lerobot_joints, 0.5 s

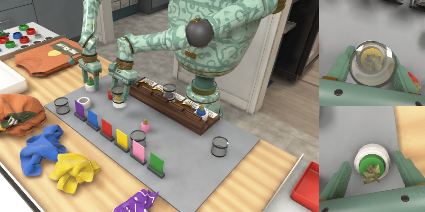R joints 75 58 -112 94 -125 59 -150, 423 -358 889, 10 0 -99, -2 -100 0, 70. L joints 80 -13 -110 64 89 -79 110, 463 -118 957, 31 -1 -95, -1 -100 0, 55. Torso joints 453. Base. Camera 1089 627 1646, -61 -51 -61, -66 76 2
{"right_j1.pos": 75.2, "right_j2.pos": 58.2, "right_j3.pos": -111.7, "right_j4.pos": 94.2, "right_j5.pos": -125.0, "right_j6.pos": 59.1, "right_j7.pos": -149.6, "right_grip.pos": 63, "left_j1.pos": 79.9, "left_j2.pos": -13.2, "left_j3.pos": -110.1, "left_j4.pos": 64.2, "left_j5.pos": 88.9, "left_j6.pos": -79.3, "left_j7.pos": 109.7, "left_grip.pos": 50, "t1.pos": 453.4, "forward.pos": 0.0, "left.pos": 0.0, "turn_left.pos": 0.0}

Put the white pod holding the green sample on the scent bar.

{"right_j1.pos": 74.9, "right_j2.pos": 58.1, "right_j3.pos": -111.8, "right_j4.pos": 94.1, "right_j5.pos": -125.8, "right_j6.pos": 58.8, "right_j7.pos": -148.9, "right_grip.pos": 46, "left_j1.pos": 88.6, "left_j2.pos": 4.4, "left_j3.pos": -112.5, "left_j4.pos": 99.4, "left_j5.pos": 88.0, "left_j6.pos": -85.1, "left_j7.pos": 127.9, "left_grip.pos": 41, "t1.pos": 453.5, "forward.pos": 0.0, "left.pos": 0.0, "turn_left.pos": 0.0}
